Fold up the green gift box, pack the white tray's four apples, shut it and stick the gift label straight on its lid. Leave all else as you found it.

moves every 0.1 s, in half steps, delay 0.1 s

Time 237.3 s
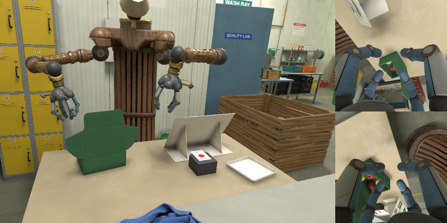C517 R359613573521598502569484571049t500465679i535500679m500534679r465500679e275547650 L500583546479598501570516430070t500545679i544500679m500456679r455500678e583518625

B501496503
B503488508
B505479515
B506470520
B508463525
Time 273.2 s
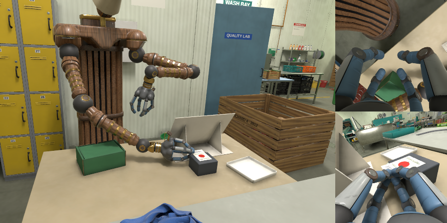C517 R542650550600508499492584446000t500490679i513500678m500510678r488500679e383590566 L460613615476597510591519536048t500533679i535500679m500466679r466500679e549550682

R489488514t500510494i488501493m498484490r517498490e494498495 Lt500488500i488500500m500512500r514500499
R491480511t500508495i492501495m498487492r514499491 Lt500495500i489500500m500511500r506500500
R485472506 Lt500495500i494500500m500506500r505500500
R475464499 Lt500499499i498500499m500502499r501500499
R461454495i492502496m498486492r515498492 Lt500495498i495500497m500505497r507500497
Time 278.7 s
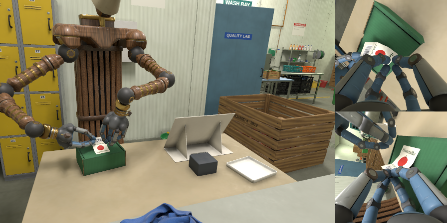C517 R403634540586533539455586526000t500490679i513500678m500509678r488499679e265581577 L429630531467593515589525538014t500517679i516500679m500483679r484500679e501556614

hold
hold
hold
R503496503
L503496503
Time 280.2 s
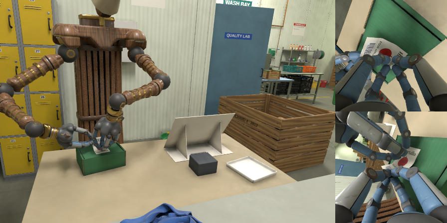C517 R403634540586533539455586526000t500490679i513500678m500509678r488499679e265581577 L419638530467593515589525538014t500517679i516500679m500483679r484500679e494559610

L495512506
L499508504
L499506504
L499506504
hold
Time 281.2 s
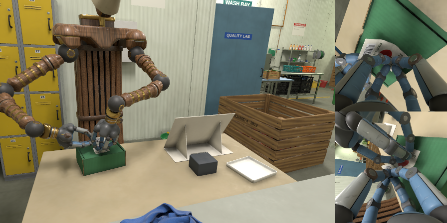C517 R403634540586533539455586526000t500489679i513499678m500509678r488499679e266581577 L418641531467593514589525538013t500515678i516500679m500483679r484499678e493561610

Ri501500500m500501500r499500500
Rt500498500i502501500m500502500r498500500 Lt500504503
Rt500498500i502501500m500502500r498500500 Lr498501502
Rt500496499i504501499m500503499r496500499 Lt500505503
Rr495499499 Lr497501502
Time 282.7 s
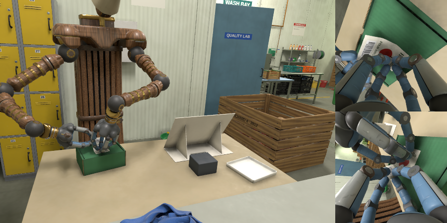C517 R403633541586533539455586526012t500484679i516500678m500515678r480499680e265581577 L418641531467593514589525538013t500516678i516500679m500483679r484501679e493561610

R498494507r502501499
R498494507
R498494507
R496494507 Lr497500502
R496494509 Lt500507504
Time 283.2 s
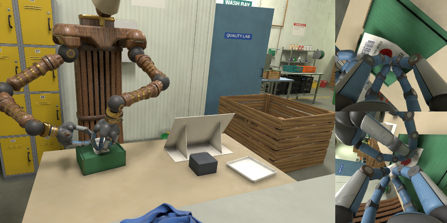C517 R402632542586533539455586526014t500483679i517500679m500517679r482500679e264580578 L418641531467593514589525538013t500516678i516500679m500483679r482500678e493561610

R496492509 Lt500508504
R496492509 L501506504
R496492509
R496492509
R496492509 Lr498500502
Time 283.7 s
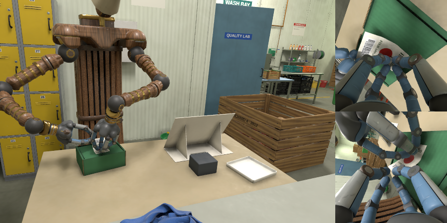C517 R401631544586533539455586526014t500483679i517500679m500517679r482500679e262580580 L418641531467593514589525538014t500516679i516500679m500483679r483500679e493561610

R496492509
R498494507
hold
hold
R488488508t500497500i503500500m500503500r498500500 L501504504t500508504
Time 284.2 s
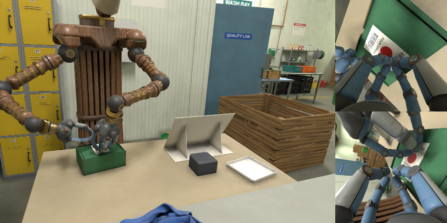C517 R400630545586533539455586526014t500483679i517500679m500517679r482500679e261579581 L418641531467593514589525538014t500516679i516500679m500483679r483500679e493561610

R474478512t500491500i509500500m500509500r492500500 L501502504
R464474511t500488500i513500500m500512500r488500500e475478514
R457472509 Lt500508503
R444472495 L499504511
R432472482t500498500 L495504518r498500500
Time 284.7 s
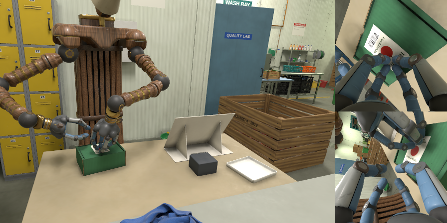C517 R391624547586533539455586526037t500471679i528500679m500528678r472500679e255574585 L418640531467593514589525538015t500518679i516500679m500483679r482500680e493561610

R428472473 L490506524t500506503
R425474472e481474508 L485506527t500505502r499500500
R425474470 L482506532
R429476471 L482506537t500505502r501500499
R458486483 L480506539t500504502r502500499e509506508
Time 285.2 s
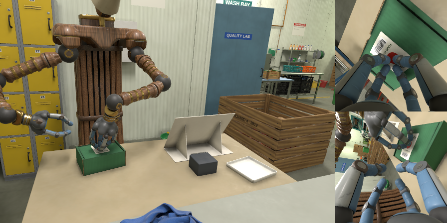C517 R370617538586533539456586526039t500470679i530500679m500529678r470500679e247568591 L414641537468594514589525538016t500518679i516500679m500483679r481500680e496562612

R489494497 L480506539
L482506537
L483504534t500504502
L482504532
L484504530t500503502
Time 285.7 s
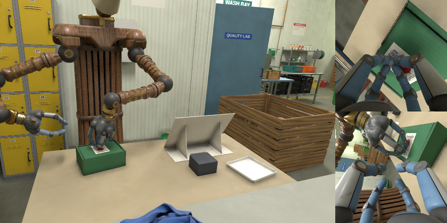C517 R366616537586533539455586526039t500470679i530500679m500529678r470500679e246566592 L408641546468594514589525538016t500518679i516500679m500483679r483500679e499564615

L490504522
L492500517
L496478514t500503502e503488497
L499454517e512474497
L513438530497502497500t500498499
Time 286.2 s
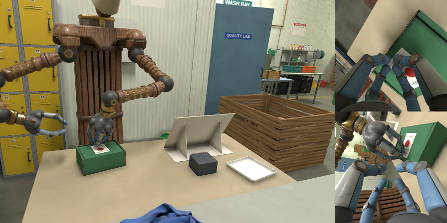C517 R366616537586533539455586526039t500470679i530500679m500529678r470500679e246567592 L406638550467594514589525538018t500521681i516500679m500483679r483500679e500564616

L528438546494504493500t500496498
L545450562490506493500
L559462574487508491500e568474549
L565466581486508489500e570466553
L567466580488508487500e566466556
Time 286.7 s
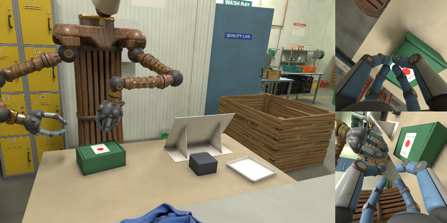C517 R366616537586533539456586526039t500470679i530500679m500529678r470500679e246567592 L418624565475597506592522532015t500517679i516500679m500483679r483500679e515556624

L567468578488510487500e561468557
L567466578488510487500e560466562
L565466581488510489500e557466567
L561470574488508489500e550466565
L539482547493504492500
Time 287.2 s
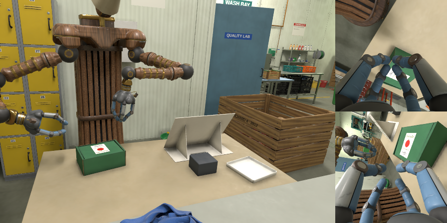C517 R366616537586533539456586526039t500470679i530500679m500529678r470500679e246567592 L438615588487599493597514520014t500517679i516500679m500483679r483500679e536544647

hold
hold
hold
hold
hold
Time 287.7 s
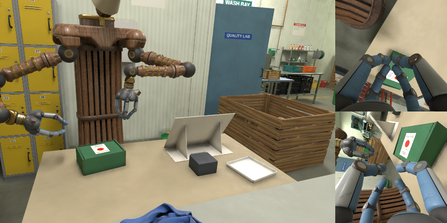C517 R366616537586533539456586526039t500470679i530500679m500529678r470500679e246567592 L439614589488599493597513520014t500517679i516500679m500483679r483500679e537543648

R502496506 L504498505
hold
R501498504
hold
hold
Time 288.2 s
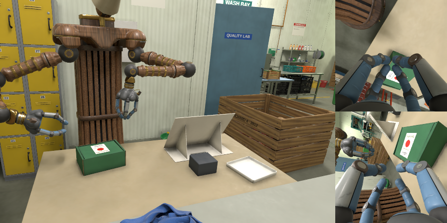C517 R366616537586533539455586526039t500470679i530500679m500529678r470500679e246567592 L440614589488599493597513520014t500517679i516500679m500483679r483500679e537543648

hold
hold
hold
hold
hold
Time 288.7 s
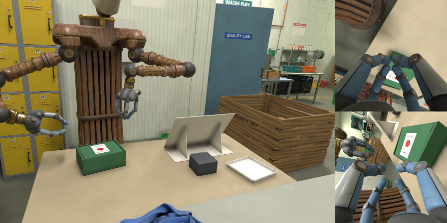C517 R366616537586533539455586526039t500470679i530500679m500529678r470500679e246567592 L440614589488599493597513520014t500517679i516500679m500483679r483500679e537543648

done
